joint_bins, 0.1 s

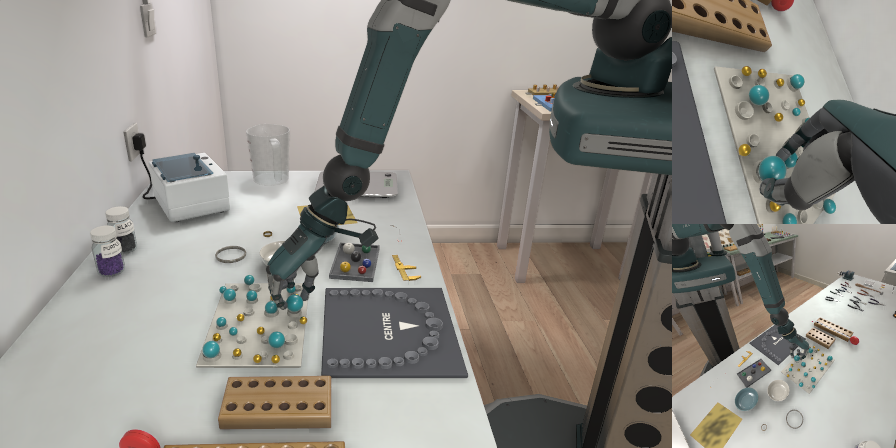R joints -35 66 95 -14 -20, 529 332 38, 9 -19 -98, 63 77 -9, 14, tips 15 26 124, 15 66 125, 6 44 71. Torso joints 769. Camera 172 1036 570, 33 -83 -44, -93 -36 -1

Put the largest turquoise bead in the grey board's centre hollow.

126 122 139 124 130 0 128 128 128 128 128 128 128 128 128 128
